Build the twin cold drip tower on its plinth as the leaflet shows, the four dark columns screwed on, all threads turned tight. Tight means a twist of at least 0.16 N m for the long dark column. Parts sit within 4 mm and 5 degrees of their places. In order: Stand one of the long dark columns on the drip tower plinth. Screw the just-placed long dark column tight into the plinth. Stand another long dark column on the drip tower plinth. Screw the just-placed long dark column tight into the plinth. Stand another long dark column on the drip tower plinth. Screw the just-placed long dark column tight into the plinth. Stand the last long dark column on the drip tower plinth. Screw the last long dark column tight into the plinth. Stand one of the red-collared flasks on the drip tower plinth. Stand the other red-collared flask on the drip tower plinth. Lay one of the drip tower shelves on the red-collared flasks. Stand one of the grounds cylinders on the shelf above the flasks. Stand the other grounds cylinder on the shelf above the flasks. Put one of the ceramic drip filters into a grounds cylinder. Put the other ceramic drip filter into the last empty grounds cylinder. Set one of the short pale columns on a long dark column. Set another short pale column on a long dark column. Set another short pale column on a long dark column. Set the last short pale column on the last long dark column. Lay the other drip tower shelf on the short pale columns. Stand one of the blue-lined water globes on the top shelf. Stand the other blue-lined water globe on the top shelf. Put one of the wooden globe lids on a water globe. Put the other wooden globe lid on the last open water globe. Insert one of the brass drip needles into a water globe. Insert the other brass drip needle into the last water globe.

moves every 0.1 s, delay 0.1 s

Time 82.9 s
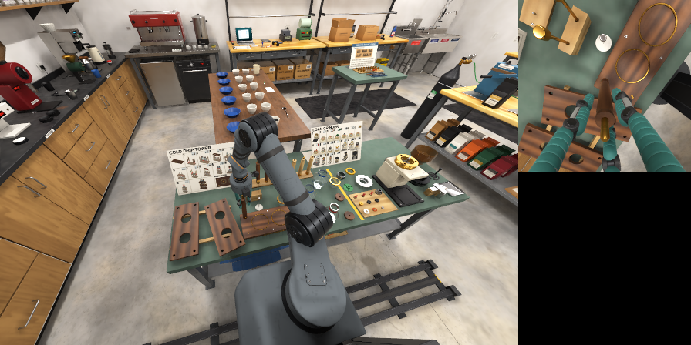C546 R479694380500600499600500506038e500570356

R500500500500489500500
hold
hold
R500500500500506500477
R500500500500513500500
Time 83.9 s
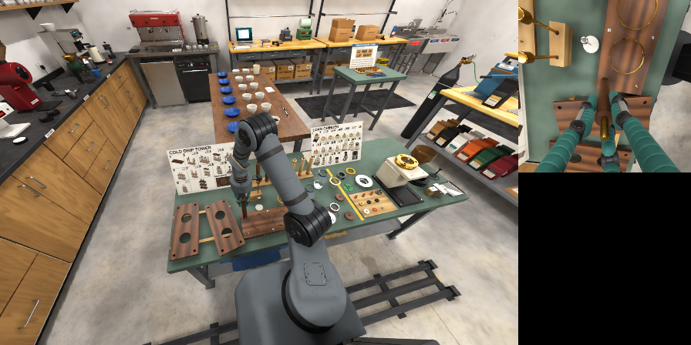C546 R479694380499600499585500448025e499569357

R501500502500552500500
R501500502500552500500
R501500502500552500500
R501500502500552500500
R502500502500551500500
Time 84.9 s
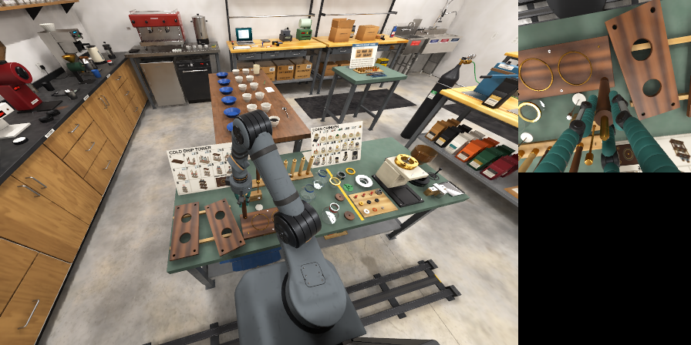C546 R479694380500600500423500436025e495568357

R502500502501527500500
R501500502500517500500
hold
hold
R502500502501506500500
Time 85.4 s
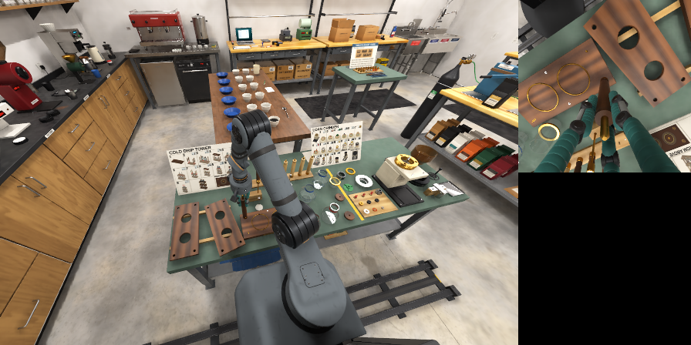C546 R479694380500600500410500456024e495568357

R502500502501513500500
R502500502500526500500
R502500502500535500500
R501500502500525500500
hold
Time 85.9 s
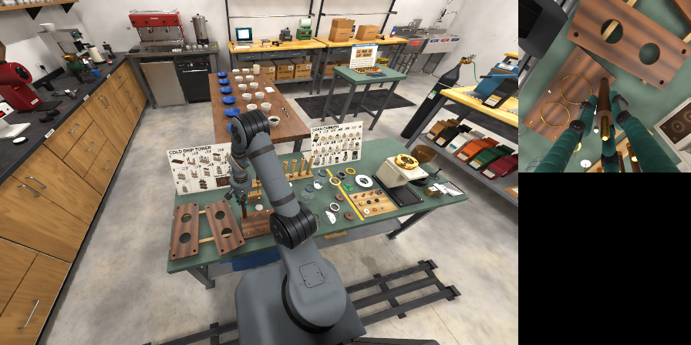C546 R479694380500600500400500496025e494567357

hold
R502500502501502500531
hold
hold
R500500500
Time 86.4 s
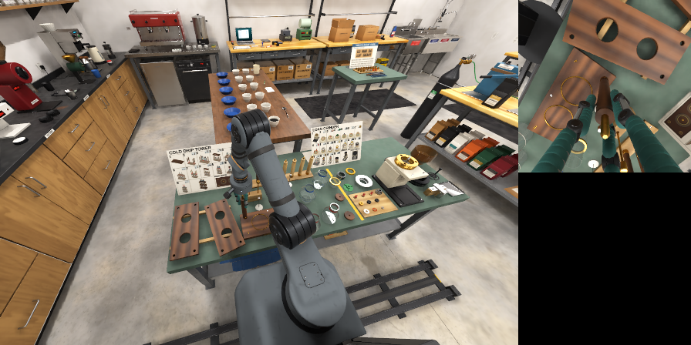C546 R479694380500600500400500498038e494567357

hold
hold
hold
hold
R500498500
R500488500
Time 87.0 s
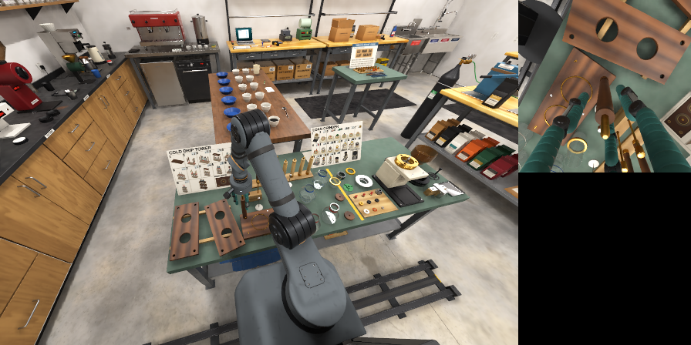C546 R479694380500600501400500498056e494567357

R500477500
R501467500
R501461500500499499500e516479480
R500457500500498499500
R501458503500496500500
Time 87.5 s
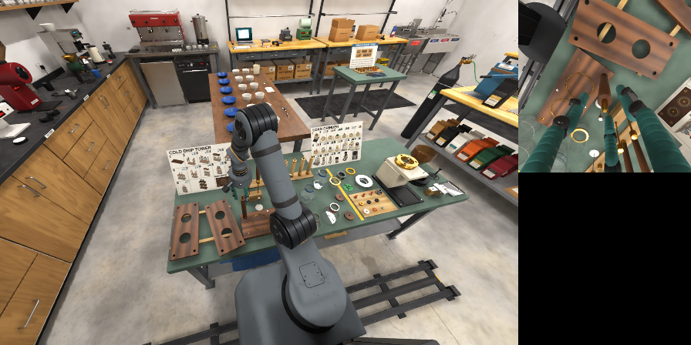C546 R479678380500600501400500497056e501557347

R505465515502492500500
R509475531503488499500
R513488544503486498500
R516497551504486499500
R517501552504486499500
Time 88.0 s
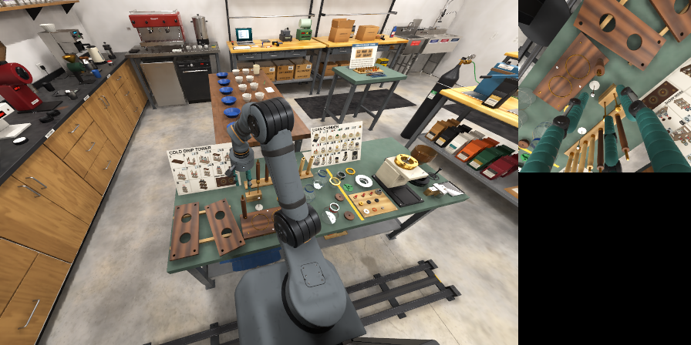C546 R483664392500600506402502480056e507555347

R517500552504486499500
R516500551505486500500
R517500552505486500500
R517500553505486499500
R516501552506486499500
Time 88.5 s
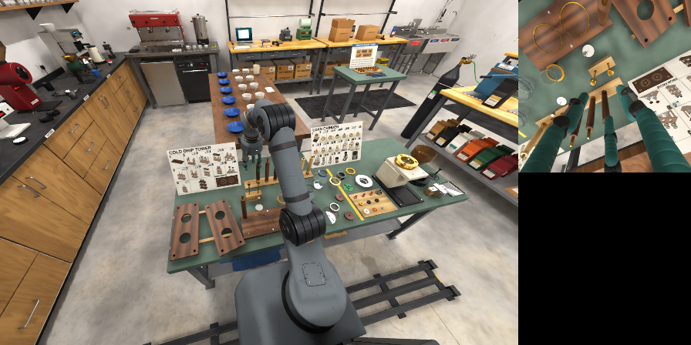C546 R493664423499599513412505453056e513568364

R513507547506487500500
R511514541505488500500
R506519528504491500500
R502520515503494500500
R499512505503496500500
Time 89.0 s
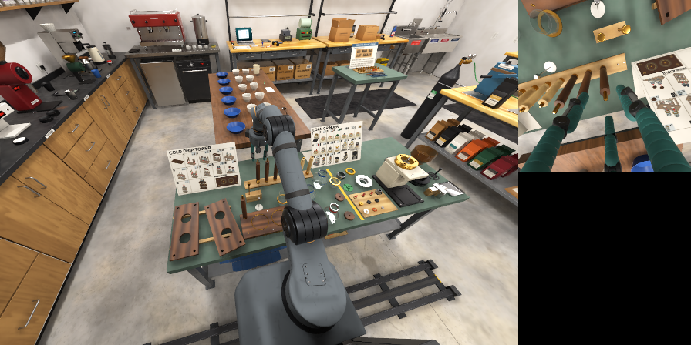C546 R499670443496598519424509436056e516582375

hold
hold
hold
R499511503
R499522504
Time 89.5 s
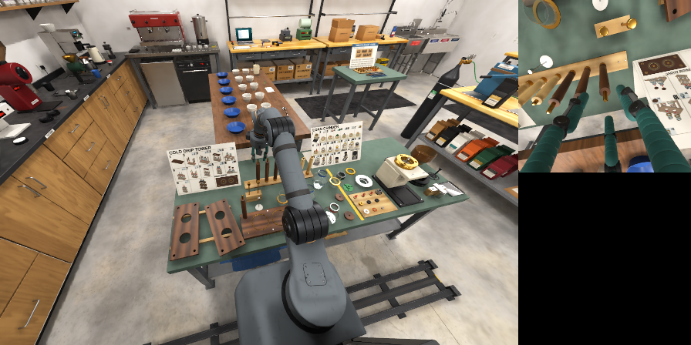C546 R498672444495598521426511434056e516583375

R499529505
R498531507
R498533507
R498532507
R499527506
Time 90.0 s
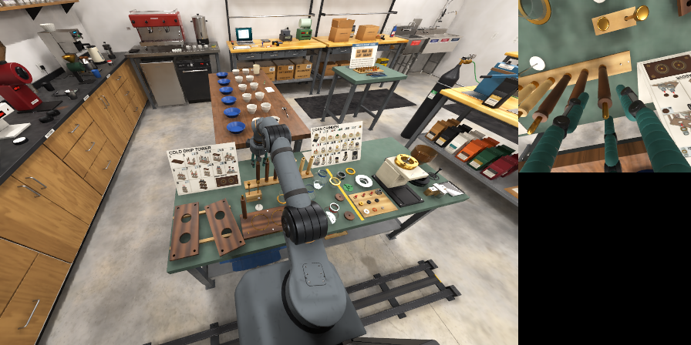C546 R498689447496598520426510434056e515595380

R499520505
R500511503
hold
hold
hold
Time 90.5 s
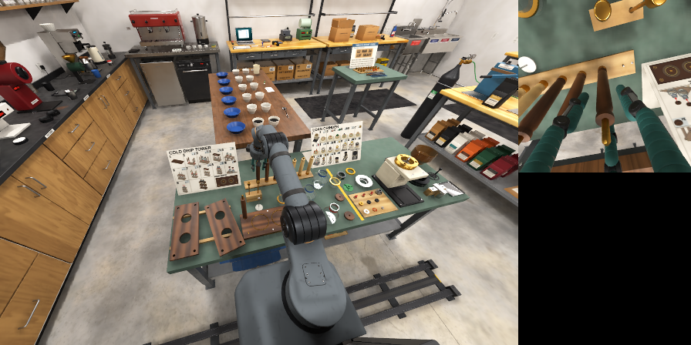C546 R497697449496598521426511434056e514600381

R499500500500500500460
R499500500500500500460
R500500500500500500461
hold
hold
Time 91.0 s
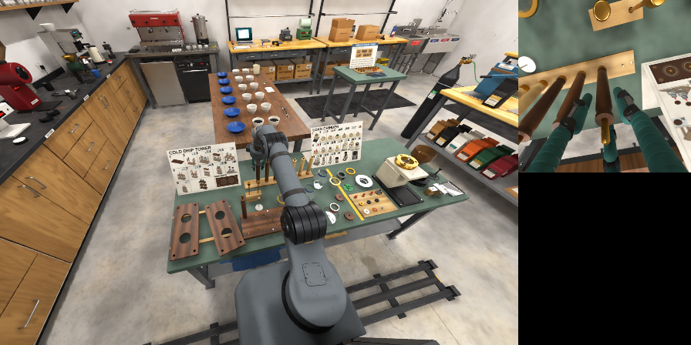C546 R497696449496598521426511434035e514600381

hold
hold
hold
hold
hold
R500491500
